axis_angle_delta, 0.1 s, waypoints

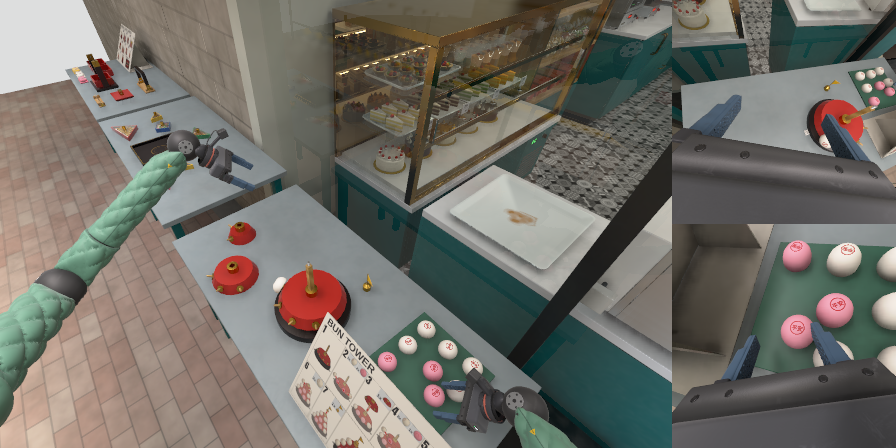R 721 -316 63, -4 69 -72, 100 6 0, 70. L 913 455 373, 54 -54 -64, -71 -71 0, 110. Base. Camera 313 -254 998, 61 39 -69, 53 -85 -1

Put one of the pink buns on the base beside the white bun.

right position: 0.8 0.3 0.0; rotation: -0.19 0.02 0.98 3.9
left position: -0.1 0.0 0.0
base: 0.0 0.0 0.0
